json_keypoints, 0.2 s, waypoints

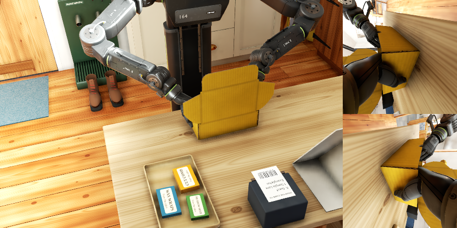R 575 -135 24, 66 -1 -75, -3 100 -4, 4, tips 12 33 104, 17 49 104, 4 50 104, -10 50 102, -23 50 91. L 561 74 24, 66 8 -75, -9 100 3, 4, tips 13 -30 105, 17 -47 103, 3 -47 105, -10 -47 102, -23 -47 92. Base. Camera 1597 -351 896, -78 11 -62, 19 98 -7
{"right": {"points": [495.0, -134.4, 113.9, 575.1, -147.5, 24.7, 574.4, -123.3, 23.8], "thumb": [12.1, 32.7, 104.0], "index": [16.9, 49.1, 103.7], "middle": [4.0, 49.9, 104.1], "ring": [-10.4, 50.1, 101.9], "little": [-23.3, 50.0, 91.3]}, "left": {"points": [482.6, 64.0, 114.1, 560.3, 86.0, 24.6, 562.5, 62.2, 23.8], "thumb": [12.8, -30.2, 104.7], "index": [16.7, -46.8, 103.3], "middle": [3.5, -46.9, 104.7], "ring": [-10.4, -46.5, 102.4], "little": [-23.1, -47.1, 91.7]}, "base": [0.0, 0.0, 0.000]}

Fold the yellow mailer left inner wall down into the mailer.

{"right": {"points": [493.7, -154.4, 109.9, 574.1, -165.1, 20.9, 573.6, -145.1, 20.3], "thumb": [16.4, 60.6, 89.0], "index": [16.7, 40.3, 100.1], "middle": [4.1, 45.8, 102.6], "ring": [-10.6, 47.9, 101.1], "little": [-23.3, 49.6, 91.2]}, "left": {"points": [484.3, 42.0, 110.7, 563.5, 60.3, 21.9, 565.1, 40.3, 21.4], "thumb": [16.8, -59.7, 89.6], "index": [16.6, -38.3, 99.7], "middle": [4.0, -39.1, 101.0], "ring": [-9.6, -40.8, 99.7], "little": [-23.0, -46.7, 91.7]}, "base": [-0.1, -0.1, 0.000]}
